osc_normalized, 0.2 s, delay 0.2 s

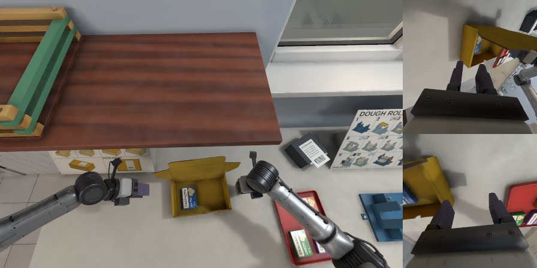R 364 -180 117, 0 1 -100, 13 -99 0, 72. L 344 210 159, 8 -64 -77, 10 -76 64, 28. Base. Head 0 63. Camera 223 0 846, 45 0 -89, 0 -100 0

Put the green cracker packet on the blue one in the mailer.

[-0.355, -0.304, -0.020, 0.000, 0.000, 0.000, -0.59, -0.001, 0.000, -0.002, 0.000, 0.000, 0.000, 0.40, 0.000, 0.000, 0.000, 0.000, 0.000]
